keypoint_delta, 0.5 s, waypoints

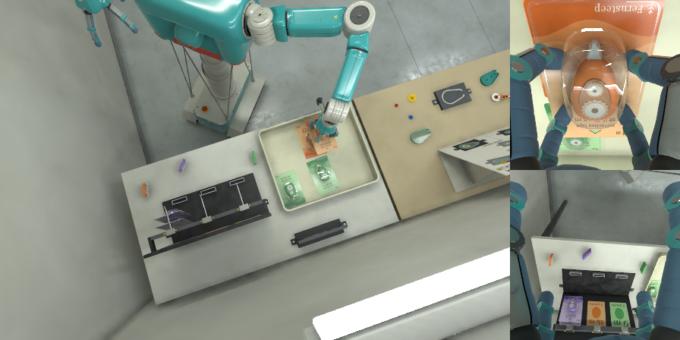R -391 704 516, 0 100 0, 93 0 -38, 126, tips 0 -73 123, 72 0 123, 0 72 123, -72 0 123. L 272 1117 327, 0 100 -3, 44 3 90, 61, tips 0 37 123, 38 0 123, 0 -37 123, -37 0 122. Base. Camera 1201, 0 99 15, 100 0 0

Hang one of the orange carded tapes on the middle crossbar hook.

R500500500 L311478445502503451519488476t500488497i482501496m500516496r515501496 B500500500
